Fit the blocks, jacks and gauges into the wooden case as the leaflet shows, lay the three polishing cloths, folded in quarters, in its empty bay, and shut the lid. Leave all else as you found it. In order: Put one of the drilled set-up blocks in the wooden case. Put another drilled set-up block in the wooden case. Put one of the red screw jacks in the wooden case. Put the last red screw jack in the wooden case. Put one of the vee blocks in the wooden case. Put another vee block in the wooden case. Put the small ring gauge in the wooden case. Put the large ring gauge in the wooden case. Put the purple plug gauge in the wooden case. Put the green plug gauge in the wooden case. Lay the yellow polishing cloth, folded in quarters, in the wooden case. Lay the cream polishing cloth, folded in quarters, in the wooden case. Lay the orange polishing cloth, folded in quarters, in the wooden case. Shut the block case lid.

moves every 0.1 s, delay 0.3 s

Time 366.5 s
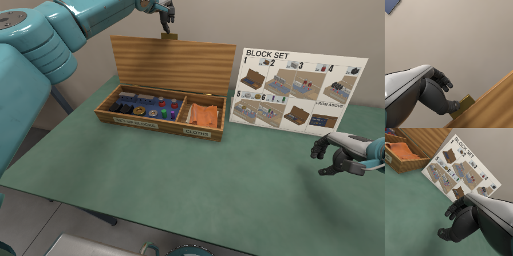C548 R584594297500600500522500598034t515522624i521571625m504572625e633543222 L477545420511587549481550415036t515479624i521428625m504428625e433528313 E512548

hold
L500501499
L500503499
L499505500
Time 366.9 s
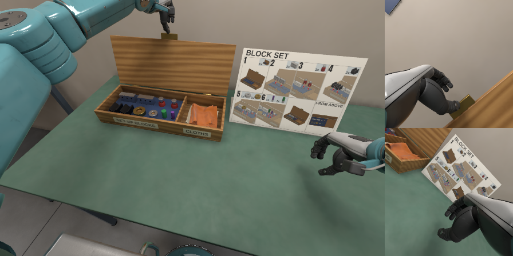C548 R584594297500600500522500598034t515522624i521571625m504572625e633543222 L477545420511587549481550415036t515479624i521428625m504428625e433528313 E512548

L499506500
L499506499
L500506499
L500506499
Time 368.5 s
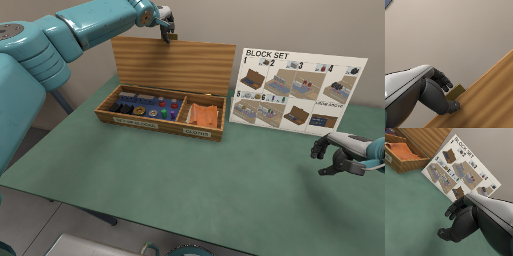C548 R584594297500600500522500598034t515522624i521571625m504572625e632543222 L476554418511587549481550415036t515479624i521428625m504428625e427532313 E512548

L500505499
L500504499
hold
L500501500
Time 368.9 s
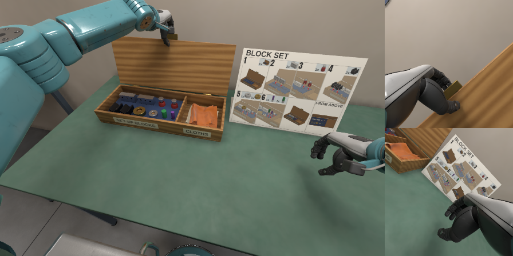C548 R584594297500600500522500598034t515522624i521571625m504572625e633543222 L476556418511587549481550415036t515479624i521428625m504428625e426534313 E512548

L500501500
hold
hold
Lt500495500i500504500m500504500
Lt500494500i500505500m500505500
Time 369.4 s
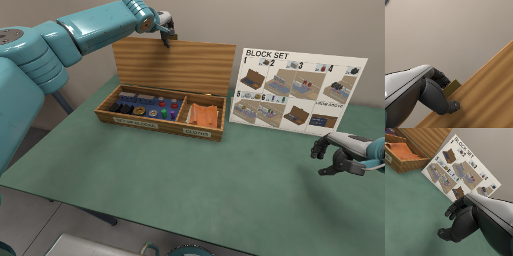C548 R584594297500600500522500598034t515522624i521571625m504572625e633543222 L476557418511587549481550415036t515479624i521428625m504428625e426534313 E512548

Li500505500m500505500
Lt500498500i500501500m500501500
Lt501495499i500504499m500502499
Lt500501500i500501500m500501500
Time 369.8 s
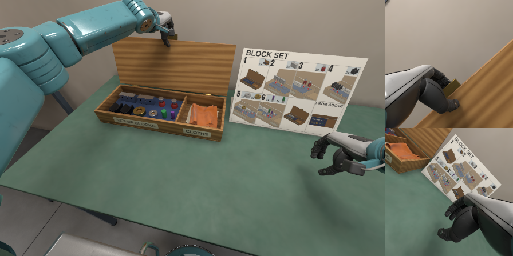C548 R584594297500600500522500598034t515522624i521571625m504572625e633543222 L476557418511587549481550415026t515473624i521433625m504433625e426534313 E512548

Lt500497500i500503500m500502500
Lt500494498i500504499m500502499
L500500499t501490498i500506499m500504499
L499499498t500502500i500499500m500500501
L499499496501499500500t500505502m500499501
L499498494t499507502
L499498492501500500500t500503501i500501500
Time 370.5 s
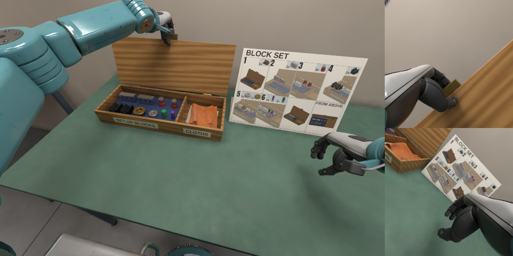C548 R584594297500600500522500598034t515522624i521571625m504572625e633543222 L476557417511587549481550415016t516466623i521436625m504436624e425534313 E512548

L498497489
L497497487501500499500t500499500i500502500
L497497485502500499500i500503500e482495494
L497497484i500503500e482495493
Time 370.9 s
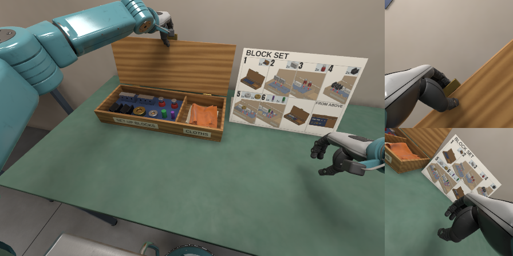C548 R584594297500600500521500598034t515522624i521571625m504572625e633543222 L475556415510586550482551416024t515472625i521432626m504434625e421534312 E512548

L496497483501500500500i500504500
L496499483501500500500
L496500483502500500500i500503499
L496501483
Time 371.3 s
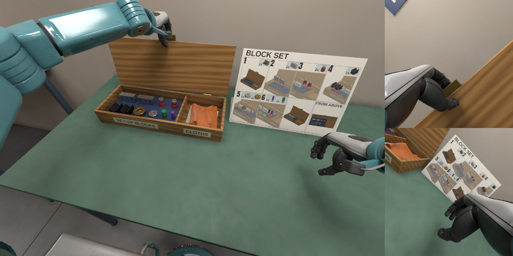C548 R584594297500600500522500598034t515522624i521571625m504572625e633543222 L474555409511585551482553417023t515472625i521434626m504434625e414533310 E512548

L497501483501500500500i499502499
L497501483
L497502483501500499500
L496502483
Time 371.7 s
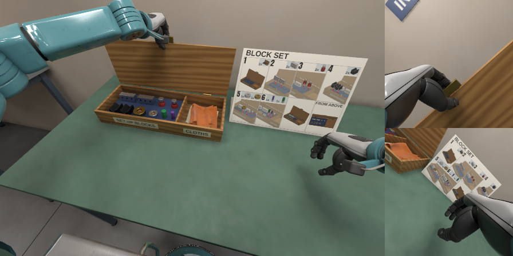C548 R584594297500600500521500598034t515522624i521571625m504572625e633543222 L472555401511584554483555418022t515472625i521435625m504434625e407534307 E512548

L496503484501501500500
L497503484502500500500i500501500
L497504484
L497505484501500500500i501500500
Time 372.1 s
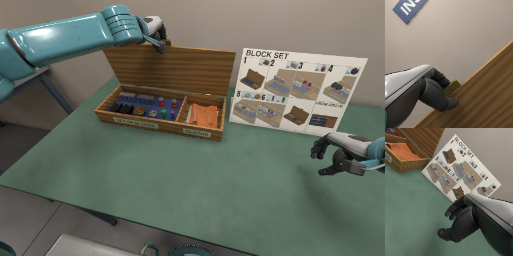C548 R584594297500600500521500598034t515522624i521571625m504572625e633543222 L471555394512583555483556419022t515472625i520436625m504434625e401535304 E512548

L496505484e488501492
L496505484501500499500e490501493
L497506484502500499500i500499500e490503493
L497508485
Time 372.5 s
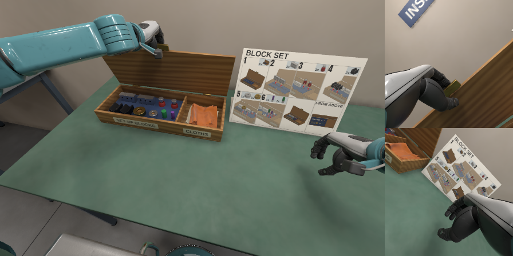C548 R584594297500600500522500598034t515522624i521571625m504572625e633543222 L469557388512581557483558420022t515472625i521436625m504434625e397537301 E512548

L497507485501500500500
L497506486501500500500
L498507487502500500500
L498506490t500499499
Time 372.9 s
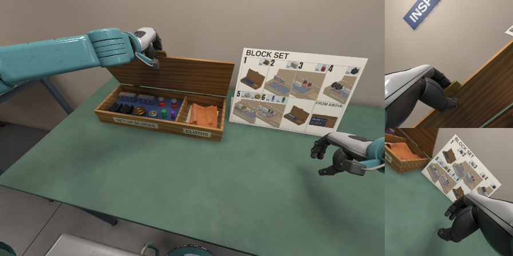C548 R584594297500600500521500598034t515522624i521571625m504572625e633543222 L468559382512580558484560422022t515472625i521435625m504434625e393538299 E512548

L498505492501500500500
L499504494501501499500
L499503496
L499502497501500500500
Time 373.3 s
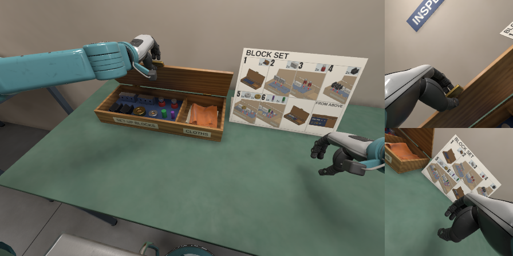C548 R584594297500600500521500598034t515522624i521571625m504572625e633543222 L467562376512579561484562423023t515472625i521435625m504434625e390540296 E512548

hold
Lt500498500
hold
hold
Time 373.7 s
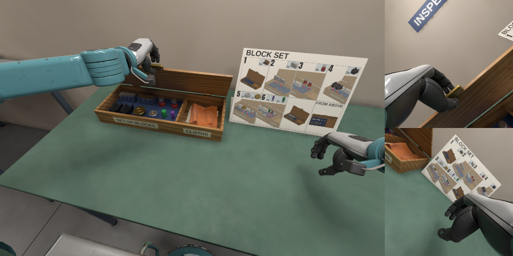C548 R584594297500600500522500598034t515522624i521571625m504572625e633543222 L466563374513578562484563424023t515473624i521435625m504434625e389541295 E512548

L500500500
L500501498
L499503496
L499505495501500500500
L499506493t500498499
L498507491502500500500
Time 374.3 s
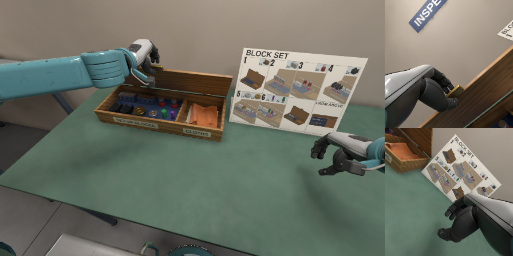C548 R584594297500600500522500598034t515522624i521571625m504572625e633543222 L466564373513578562484563424023t515472624i521435625m504434625e388541295 E512548

L498508490503500499500
L498510489
L497510489502501499500
L497511489503500500500t501498500
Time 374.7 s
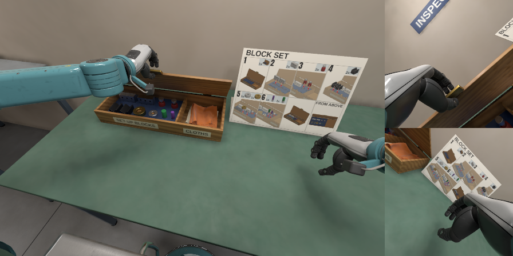C548 R584594297500600500521500598034t515522624i521571625m504572625e633543222 L466567370513576564484565426022t515472624i521435625m504434625e387544293 E512548

L498511489503500500500
L498511489503500499500
L498511490503500499500
L498512490503500499500t500498500e497503496
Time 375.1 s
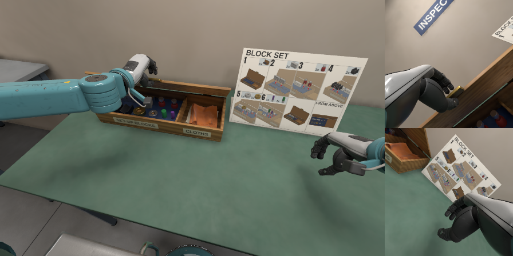C548 R584594297500600500521500598034t515522624i521571625m504572625e633543222 L465571365514573567484568429023t515472624i521435625m504434625e384547291 E512548

L498513491
L498512491502500500500
L498513491503500500500t500497500
L498513492503500499500
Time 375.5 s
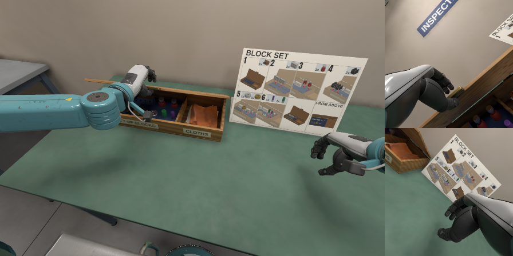C548 R584594297500600500522500598034t515522624i521571625m504572625e633543222 L464577361515570570485571431023t515472625i521435625m504434625e383549289 E512548

L499513492503500499500
L499513492503500500500
L499514493503500500500t500497499
L498514493502500499500
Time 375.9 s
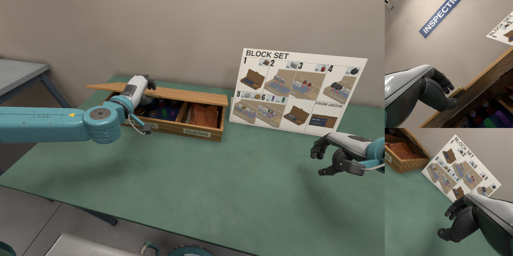C548 R584594297500600500522500598034t515522624i521571625m504572625e633543222 L463582358516567573486574435023t515472625i521435625m504434625e382553288 E512548

L498514493502500499500t500497499
L499514494503500499500t500497499
L499514495503500500500
L499514495503500500500t500497499
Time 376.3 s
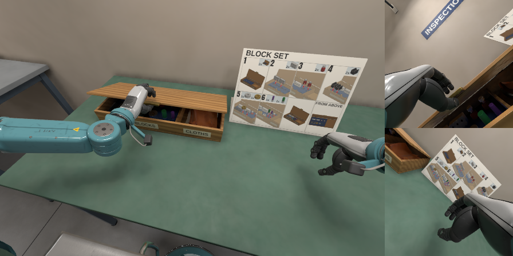C548 R584594297500600500521500598034t515522624i521571625m504572625e633543222 L462588355516564575487577437022t515472625i521435625m504434625e382556286 E512548

L499515495503500499500
L499515495502500499500
L499513496502500500500e503505502
L500511497502500500500t500498499
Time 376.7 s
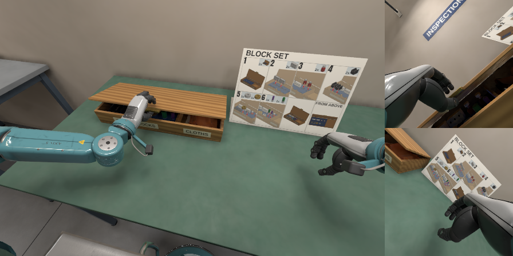C548 R584594297500600500522500598034t515522624i521571625m504572625e633543222 L462594353517560578487580441022t515471624i521435625m504434625e383560286 E512548

L500509498
L499507498
L499504498500500500500t500498500
L500502499
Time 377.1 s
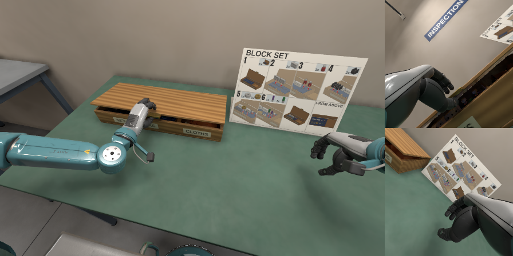C548 R584594297500600500521500598034t515522624i521571625m504572625e633543222 L462599351517558580488581443022t515471624i521435625m504434625e384562286 E512548

hold
Lt500498500
hold
hold
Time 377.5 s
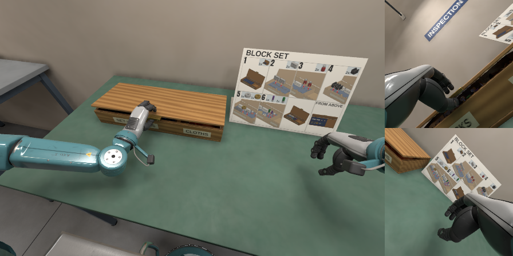C548 R584594297500600500522500598034t515522624i521571625m504572625e633543222 L461600351517558580488582443023t515472625i521435625m504434625e384563286 E512548

L500500500
hold
L500501500
L500502499
L500503499t500497499
L500503499
L500504499
L500504499501500500500t501497499
